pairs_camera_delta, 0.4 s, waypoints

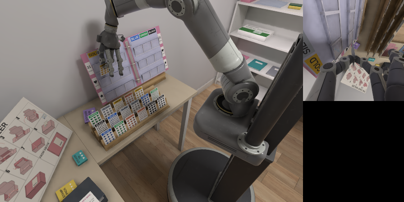R -250 -197 934, -30 80 51, 70 55 -46, 0, tips 0 -11 176, 30 106 171, 0 9 178, -30 106 171. Base. Camera 1558, -3 -73 -68

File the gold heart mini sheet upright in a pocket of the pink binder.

position x=-12 y=+8 z=+22 rotation rx=+0.1 ry=-0.4 rz=+0.5 grip=+1 thumb thumb_x=+0 thumb_y=+4 thumb_z=-1 index index_x=+0 index_y=+0 index_z=-1 middle middle_x=+0 middle_y=-7 middle_z=-3 ring ring_x=+0 ring_y=+0 ring_z=+0 | base forward=+0 left=+0 turn_left=+0.0
